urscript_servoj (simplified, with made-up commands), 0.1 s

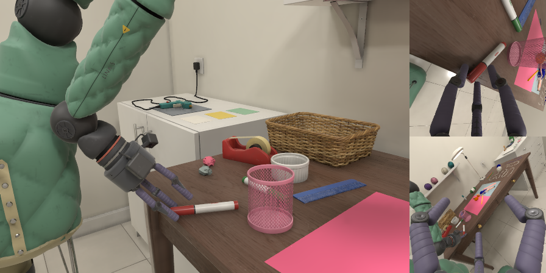R joints 25 5 31 129 96 66 11, 427 -90 317, 56 83 -9, 82 -56 -10, 102. L joints 19 34 48 127 -135 81 104, 252 321 24, 28 62 -73, 30 67 68, 42. Torso joints 228. Camera 773 74 321, -82 50 -27, 53 85 -4
right: servoj([0.4335, 0.0854, 0.5432, 2.2446, 1.6673, 1.1557, 0.1834])
right: rq_move(0)
left: servoj([0.3361, 0.5886, 0.8446, 2.2118, -2.3603, 1.4135, 1.8127])
left: rq_move(151)
set_torso([0.228])

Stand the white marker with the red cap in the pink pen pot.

left: servoj([0.3414, 0.5939, 0.8461, 2.2059, -2.3642, 1.4159, 1.8108])
left: rq_move(219)
